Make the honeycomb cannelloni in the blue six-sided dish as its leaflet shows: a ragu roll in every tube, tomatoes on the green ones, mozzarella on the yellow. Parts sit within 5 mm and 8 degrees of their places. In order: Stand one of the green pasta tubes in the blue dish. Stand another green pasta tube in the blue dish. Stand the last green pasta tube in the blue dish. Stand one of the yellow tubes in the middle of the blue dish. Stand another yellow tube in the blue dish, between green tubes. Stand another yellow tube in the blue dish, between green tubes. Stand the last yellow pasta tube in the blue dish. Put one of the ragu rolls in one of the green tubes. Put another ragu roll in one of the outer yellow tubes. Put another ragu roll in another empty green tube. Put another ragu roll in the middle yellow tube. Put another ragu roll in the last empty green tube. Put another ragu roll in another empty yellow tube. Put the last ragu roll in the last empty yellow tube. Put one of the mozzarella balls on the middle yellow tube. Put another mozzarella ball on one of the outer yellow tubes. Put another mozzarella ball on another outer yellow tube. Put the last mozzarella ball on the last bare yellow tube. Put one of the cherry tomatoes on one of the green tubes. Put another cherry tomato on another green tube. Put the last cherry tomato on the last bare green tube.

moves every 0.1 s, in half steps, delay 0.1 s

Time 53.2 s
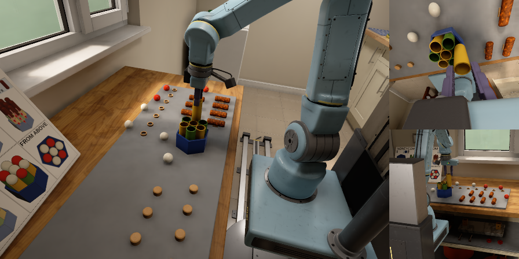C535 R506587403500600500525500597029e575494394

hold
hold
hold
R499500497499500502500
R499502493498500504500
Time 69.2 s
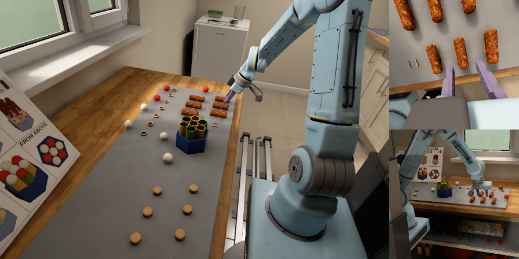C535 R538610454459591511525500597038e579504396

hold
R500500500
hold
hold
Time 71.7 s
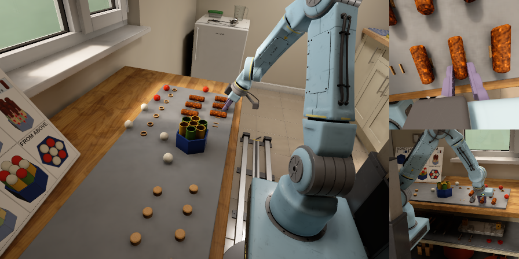C535 R537619456466593509523499597022e573508402

R497486501490500466500
R497484501491500464500
R497484501492500462500
R495486502492500462500
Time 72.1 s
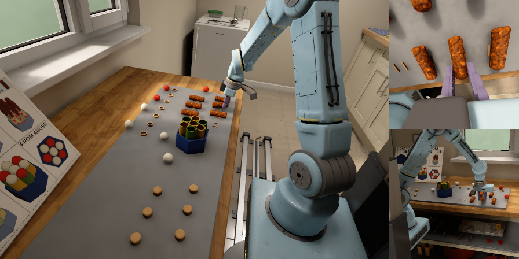C535 R537616456491600502524500597023e558508398

R493488501492500462500
R493488501492500462500
R490488503492500462500
R490490503491500464500e452526511
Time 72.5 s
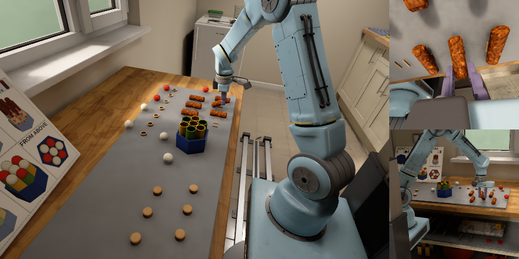C535 R536613456519598496524499597023e545512398

R490490503491500464500
R490490503491500464500
R486492503490500461500
R486494503490500461500
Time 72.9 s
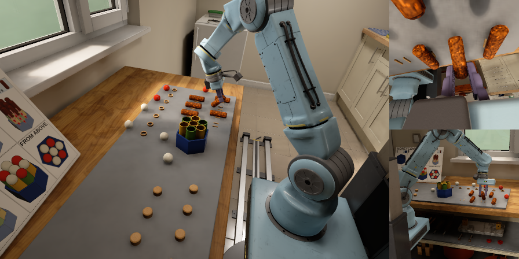C535 R534610457545589490524499597023e534520400

R486494503491500464500
R488494504491500464500
R485484489493498469500
R479464467494494478500
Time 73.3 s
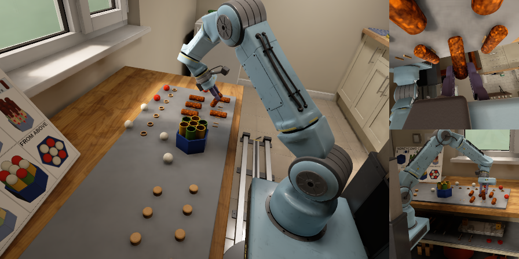C535 R530608456569570484523499597023e523528402

R476452443496492483500
R468456424498490484500
R464462414497490486500
R464462409497490486500
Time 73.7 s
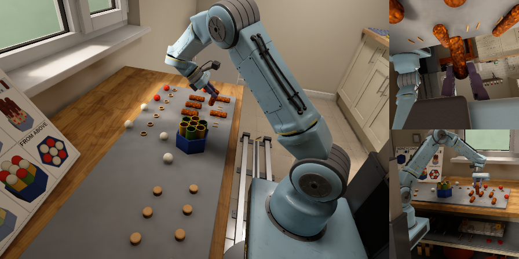C535 R524599443577562487517499599022e520523389

R464462409498490484500
R462464409498488484500
R462464409497488486500
R463462411497490486500
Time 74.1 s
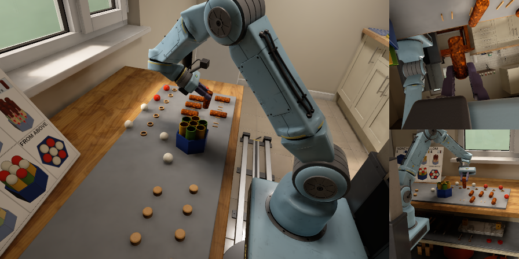C535 R516591423585553494508499600023e518517375

R465464416497490486500
R467468422499490487500
R475482440500494489500
R485504463499496493500
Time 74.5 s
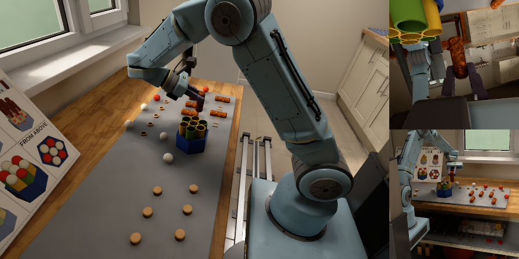C535 R508583405590544500500499600023e516515364

R493512484
R498508495
hold
R500500500
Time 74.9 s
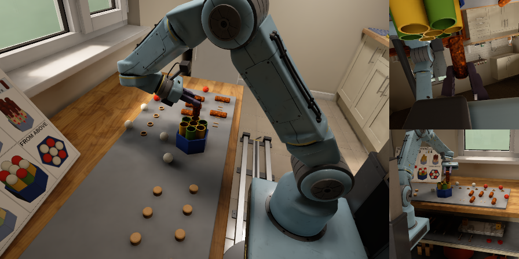C535 R507585402591542501499499600022e515516363

hold
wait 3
R500506500
R499512502
R499516502
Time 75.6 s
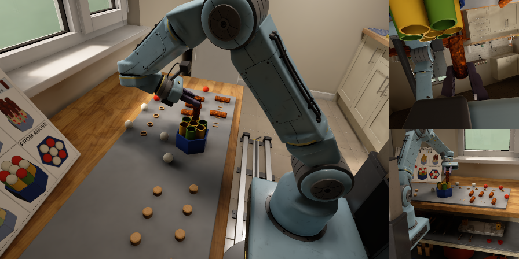C535 R507586402590543501499500600022e515517363

R500520500
R500530500
R500536500
R500528500
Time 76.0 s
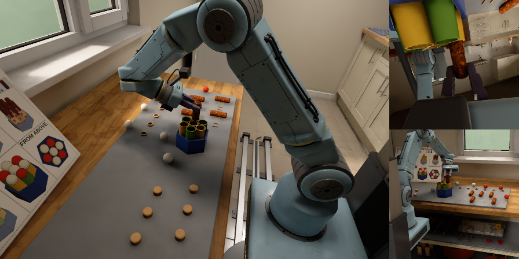C535 R507591402591542501499500600022e512519365

R500516500
R500516500
R500520500
R500516500
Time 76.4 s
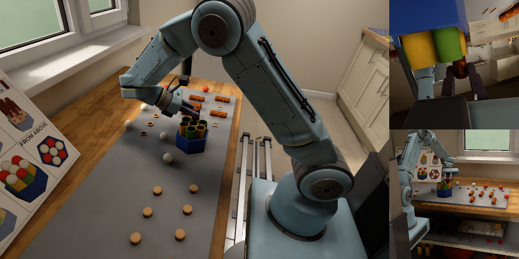C535 R507596402591542501499500600022e510521366

R500510500
hold
hold
hold
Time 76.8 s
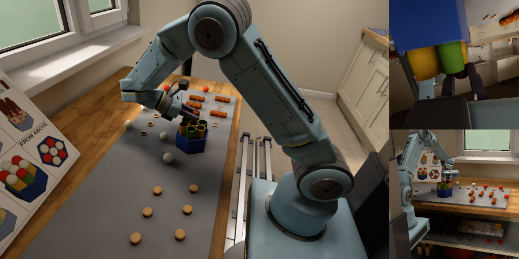C535 R507598402591542501499500600022e510522366

R500500500500500500507
hold
hold
hold
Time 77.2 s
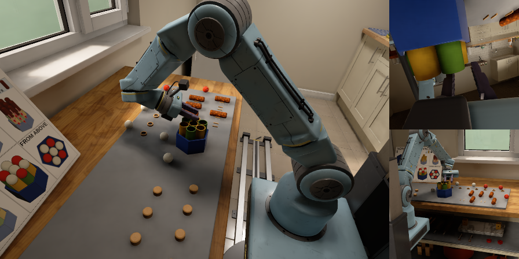C535 R507598402591542501499500600029e510522366

R500490500500502504500
R499474497501502513500
R499458497503502525500
R496446498504504532500
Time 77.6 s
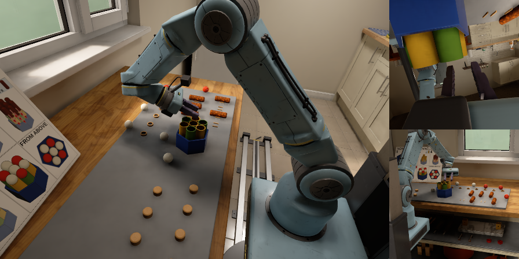C535 R507593402586551500501499600029e516516365

R497444501504506536500
R498448504506504539500
R505460509504504538500
R510474517504506538500
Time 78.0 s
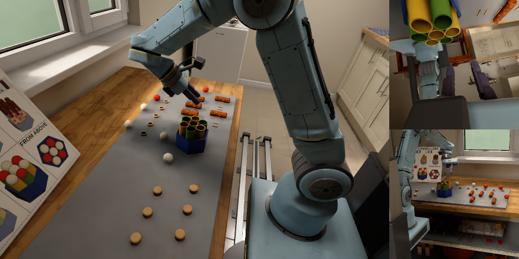C535 R507581403568574500505496600029e532505363

R517490527504506538500
R524502531504504536500
R528512537506504537509
R533520542506506539500
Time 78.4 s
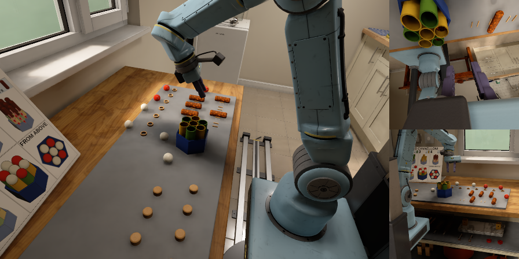C535 R512582410544590501510494599030e545499363

R537528546506506539500
R540536551506504537500
R541540553506504539500
R543540554504504538500
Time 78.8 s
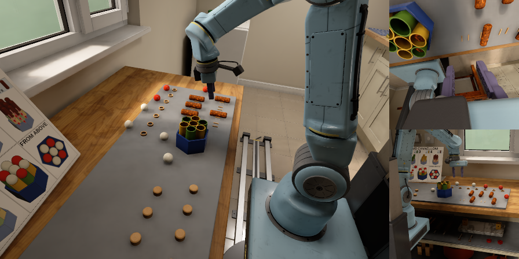C535 R520589420516599503516495599038e556496364

R543542554504506538500
R543542554506506539500
R542542552506504537500
R539542546506504537500
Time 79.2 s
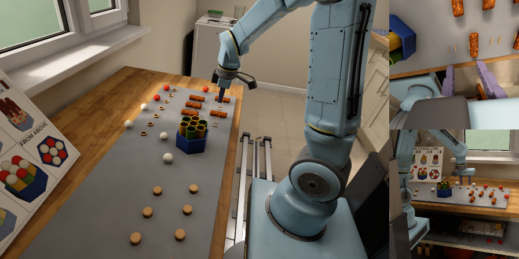C535 R529598432487599506521497598038e560497370

R528544537505504535500
R518544525504504532500
R507540514504504528500
R504528506502502520500
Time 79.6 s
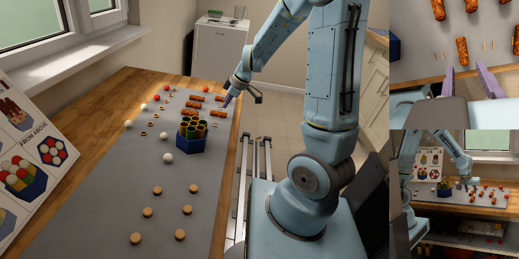C535 R534608438464593510525499597038e564499380

R499518502502500512500
hold
hold
hold
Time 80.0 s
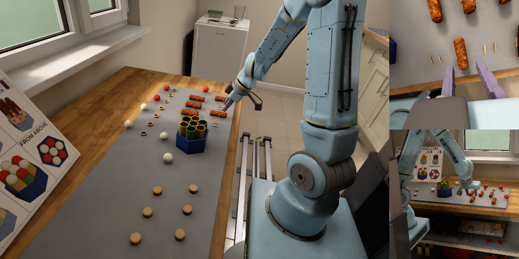C535 R534610438460591511525499597038e565500383

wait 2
R500516500
R497532501499498502500
R498536504
R500532504500498500500
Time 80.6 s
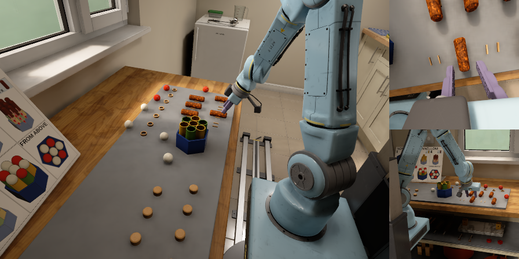C535 R533614439459591510524500597038e565502388

R499526502
R501520503
R501510503
R500506504
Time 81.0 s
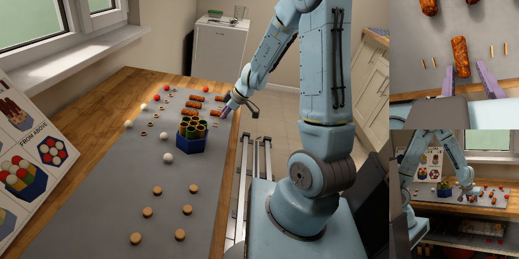C535 R533620439459591510524500597038e564504393

hold
hold
R500500500500500500483
hold
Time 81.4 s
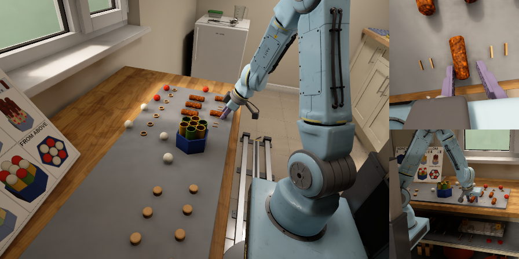C535 R533620440459591510524500597038e564504393

hold
hold
R500498500501500498500
R500494500497500490500
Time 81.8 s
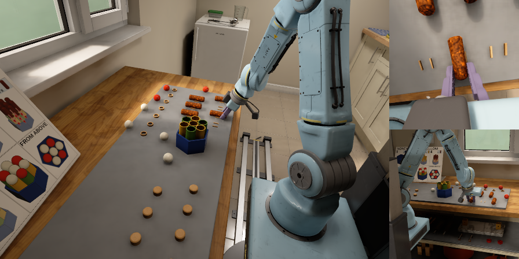C535 R533620440459591510524500597022e564504393

R500492500495500481500
R498488499494500472500
R498484499492500467500
R497484501491500464500
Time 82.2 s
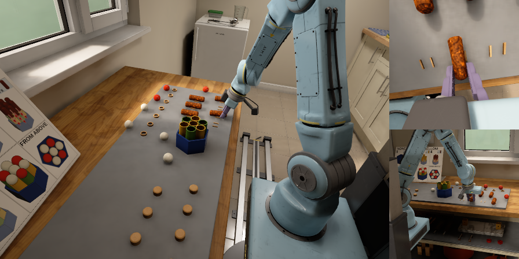C535 R533618440474596506523500597022e555504387

R497486503491500464500
R495486502492500462500
R493486501492500462500
R493488501492500462500
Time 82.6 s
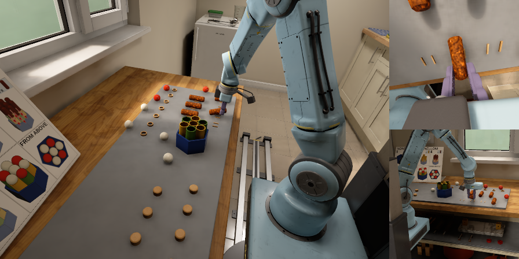C535 R533615440502600500523500597022e541506383

R493488501490500461500
R490488503490500461500
R490490503491500464500e434538497
R488492502492500462500e436542498
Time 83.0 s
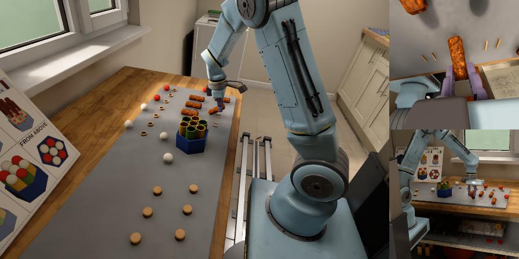C535 R531612441530595493523499597022e528513382

R487492501492500462500e440544504
R488492504489500463500
R488492504489500463500
R486492503491500464500
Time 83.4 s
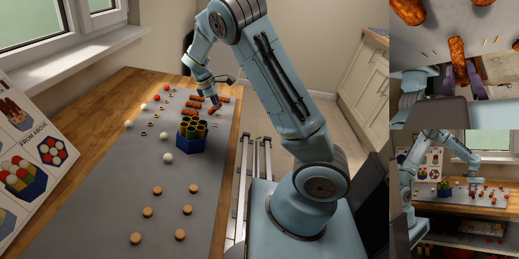C535 R528610441555582487524500597022e515523383

R485488500493500465500
R481462483494498474500
R474434463496494483500
R464434440497490486500
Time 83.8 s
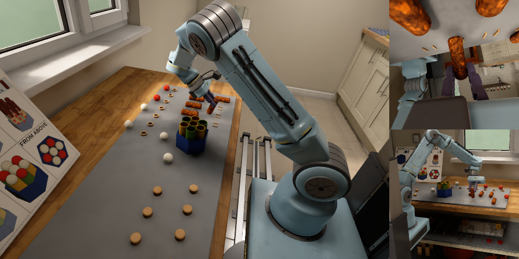C535 R524603439573567484522499597022e510526379

R453452425498488484500
R448460416497486481500
R448458416497486481500e487494427
R445460417497486481500
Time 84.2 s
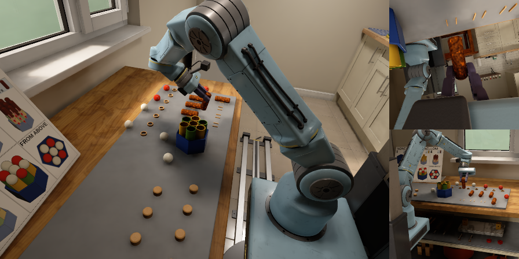C535 R514592422581557491513498599022e508523364

R447462418497486481500
R452464422496488483500
R455470430498490484500
R470490453498492488500
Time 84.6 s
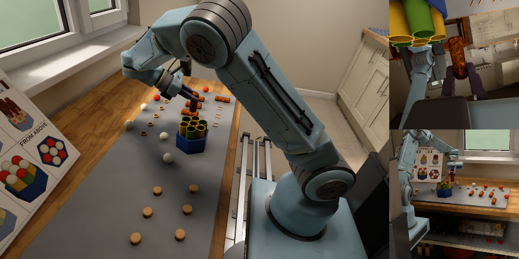C535 R503584405589546498502499600022e506523351

R486514477498496495500
R496516494
R499506497
hold
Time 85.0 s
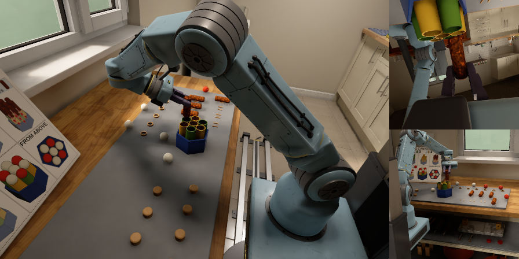C535 R500585400590543501500500600022e505524350

R500500500
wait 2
R502504501
R502510501
R502516501
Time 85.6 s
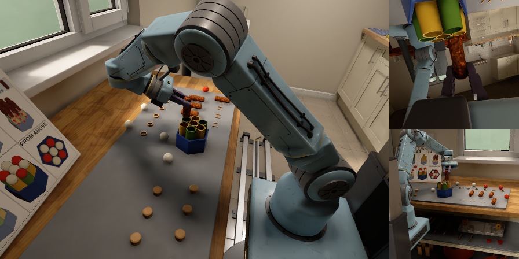C535 R500586400590543500500500600022e505525350

R500522500
R500530500
R500534500
R500528500
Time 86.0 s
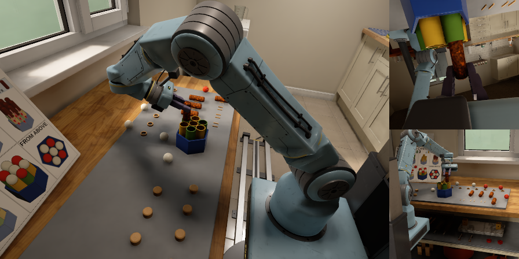C535 R500591400590543500500500600022e502527351

R500518500
R500516500
R500520500
R500518500
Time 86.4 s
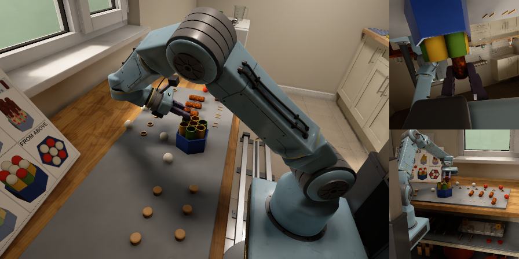C535 R500596400590543500500500600022e501529351

R500510500
hold
hold
R500500500500500500508
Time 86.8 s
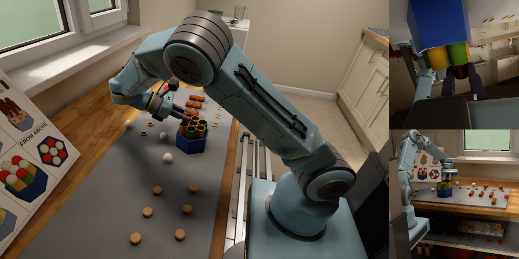C535 R500598400590543500500500600022e500530351

hold
hold
hold
R500496500501500503500
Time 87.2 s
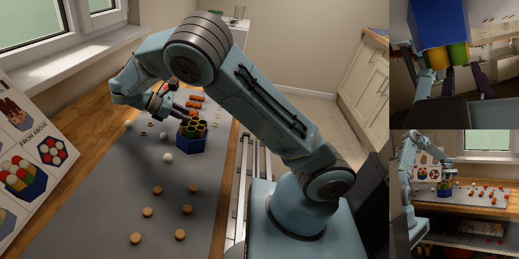C535 R500598400590543500500500600030e500530351

R499472497503500510500e519478491
R499446497503502519500e539456488
R498428499503504529500
R498426506503504534500
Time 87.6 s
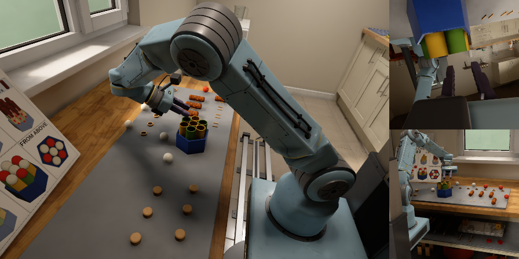C535 R500590400586552500501498600030e508521350

R501448513504504536500
R504476523504506538500
R506496533504506538500
R507508535504504538508
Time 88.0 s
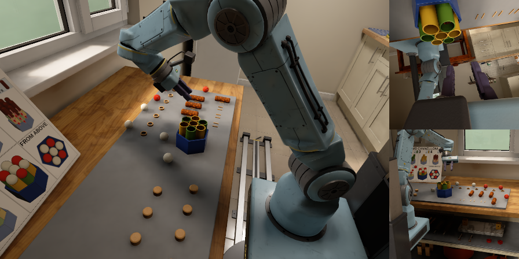C535 R500580404567574499506496600030e521511352

R506516537506504537500
R506522539506506537500
R507528542504506538500
R507530542504504538500
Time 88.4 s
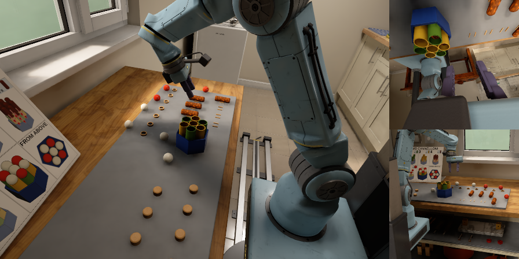C535 R501584412544590500511494599038e529506356

R509532542506504539500
R508534544506504539500
R508534544506504537500e522490520
R508534544506506537500
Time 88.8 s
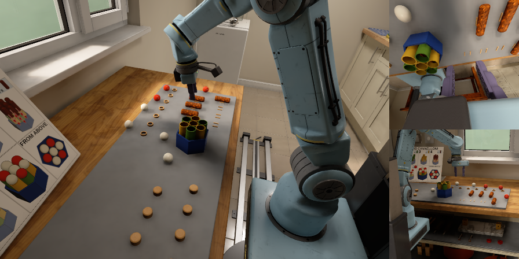C535 R503592422516599502516495599038e536503361

R508534544506506539500
R508534544504504538500
R507536540504504538500
R505538535506504537500
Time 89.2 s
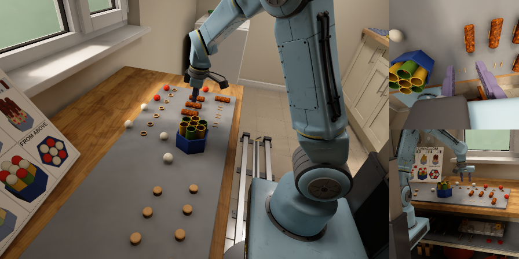C535 R505599432487599506521497598038e541502370

R503540525505504535500
R500540515504504532500
R501532509504502523500
R501522503503500514500
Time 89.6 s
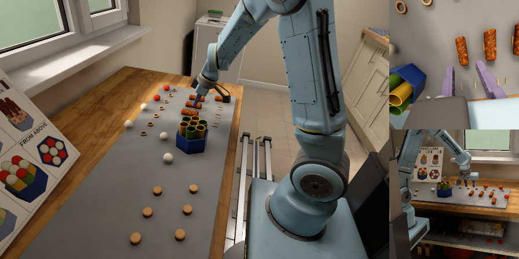C535 R505608437464593510525499597038e546503379

R499512497501500507500
hold
hold
hold
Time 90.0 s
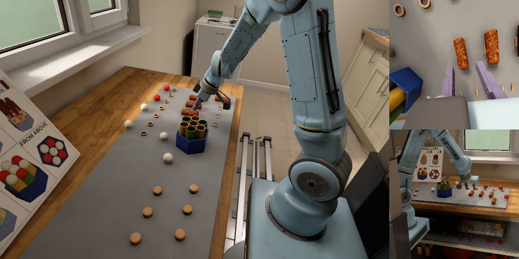C535 R505610437459591511525499597038e547503380

hold
R497516501499498502500
R497532503500496500500
R498536504
R501532503
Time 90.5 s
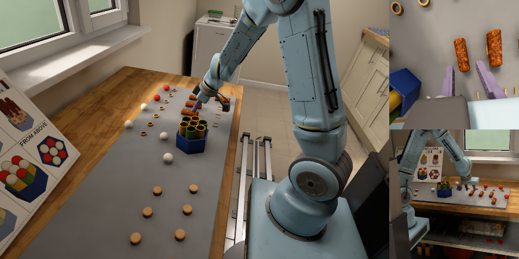C535 R505614437459591511524499597038e545505385

R501528503
R501522503
R501512503
R502504505e492506503
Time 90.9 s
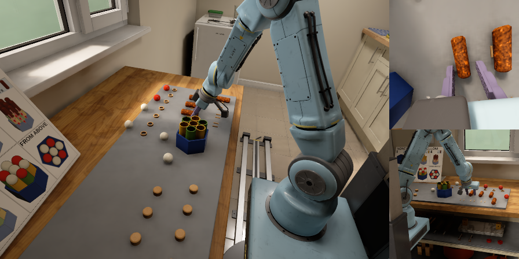C535 R505620438459591511524499597038e544507388

R500500504
R499500502
hold
R498500499500500500484
